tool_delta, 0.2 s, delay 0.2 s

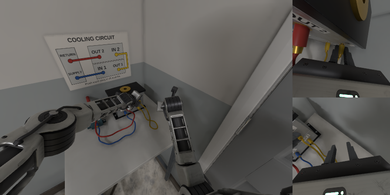R 114 409 457, 6 72 69, 99 1 -11, 33. L -55 429 563, 23 59 78, 59 -72 37, 17. Base. Head -15 36. Camera 543, 0 58 81, 100 0 0

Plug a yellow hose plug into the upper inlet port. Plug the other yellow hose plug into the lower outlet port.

R500499504500499500500 L504498502500503500483 B501500500 E499500
